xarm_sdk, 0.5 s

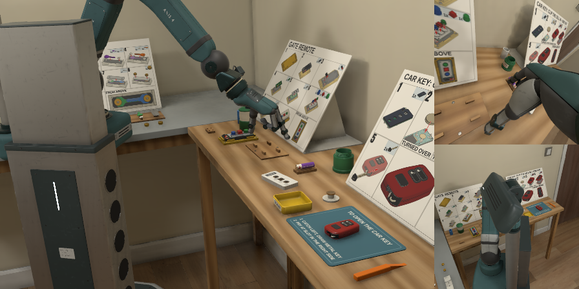R 80 -532 84, 26 -11 -96, -37 -93 0, 70, tips 15 -13 123, 15 101 125, 6 44 74. Base. Camera -1236 -775 514, 91 27 -32, 26 -96 -7
arm.set_servo_cartesian([79.7, -532.0, 84.3, 179.9, -16.6, -21.6])
arm.set_gripper_position(622)
arm.move_thumb(15.2, -12.5, 122.9)
arm.move_index(15.4, 101.4, 125.1)
arm.move_middle(6.3, 44.1, 74.0)
base.move(0.0, 0.0, 0.0)

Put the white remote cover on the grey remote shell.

arm.set_servo_cartesian([-30.9, -566.2, 70.2, 179.4, -16.4, -32.0])
arm.set_gripper_position(624)
arm.move_thumb(15.3, -12.3, 122.7)
arm.move_index(15.4, 104.7, 124.2)
arm.move_middle(6.4, 44.1, 74.2)
